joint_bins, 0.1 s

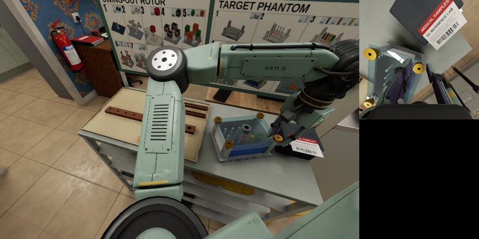R joints 17 111 77 105 -114 -96 -39, 348 -438 979, 0 0 -100, -100 -4 0, 34. Torso joints 618. Base. Head -23 47. Camera 229 -31 1347, 63 -27 -73, -39 -92 0

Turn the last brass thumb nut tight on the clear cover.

127 130 130 128 126 131 86 73 128 128 128 128 128 128
